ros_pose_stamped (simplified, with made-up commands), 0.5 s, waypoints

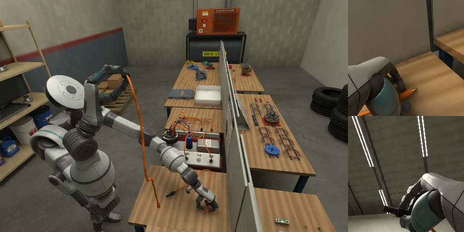R 671 -357 948, 69 68 26, -18 -18 97, 12, tips 21 44 152, 35 76 155, 9 76 154. L 979 -176 6, 1 -26 -96, -100 0 -1, 17, tips 24 -32 133, 25 -85 135, 9 -54 93. Base. Camera 940 -898 1148, -17 84 -52, 98 17 -4
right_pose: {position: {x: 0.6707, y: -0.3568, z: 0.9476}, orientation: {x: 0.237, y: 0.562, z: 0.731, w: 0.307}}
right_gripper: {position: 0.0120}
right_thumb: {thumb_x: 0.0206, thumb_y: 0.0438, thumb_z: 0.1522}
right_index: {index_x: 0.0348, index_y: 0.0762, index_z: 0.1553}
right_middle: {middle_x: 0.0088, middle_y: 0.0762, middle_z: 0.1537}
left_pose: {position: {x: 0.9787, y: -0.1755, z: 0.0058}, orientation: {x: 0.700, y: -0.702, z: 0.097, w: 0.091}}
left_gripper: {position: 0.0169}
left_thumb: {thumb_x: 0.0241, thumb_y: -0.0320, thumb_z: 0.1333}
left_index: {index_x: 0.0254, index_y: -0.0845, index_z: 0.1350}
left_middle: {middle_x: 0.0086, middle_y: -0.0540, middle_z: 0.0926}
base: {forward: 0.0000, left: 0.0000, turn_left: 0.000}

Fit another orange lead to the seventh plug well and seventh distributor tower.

right_pose: {position: {x: 0.6708, y: -0.3567, z: 0.9479}, orientation: {x: 0.236, y: 0.563, z: 0.730, w: 0.307}}
right_gripper: {position: 0.0000}
right_thumb: {thumb_x: 0.0253, thumb_y: 0.0745, thumb_z: 0.1392}
right_index: {index_x: 0.0309, index_y: 0.0563, index_z: 0.1475}
right_middle: {middle_x: 0.0078, middle_y: 0.0622, middle_z: 0.1473}
left_pose: {position: {x: 0.9789, y: -0.1756, z: 0.0660}, orientation: {x: 0.700, y: -0.702, z: 0.097, w: 0.091}}
left_gripper: {position: 0.0173}
left_thumb: {thumb_x: 0.0242, thumb_y: -0.0319, thumb_z: 0.1333}
left_index: {index_x: 0.0253, index_y: -0.0842, index_z: 0.1349}
left_middle: {middle_x: 0.0086, middle_y: -0.0539, middle_z: 0.0926}
base: {forward: -0.0001, left: -0.0001, turn_left: 0.000}
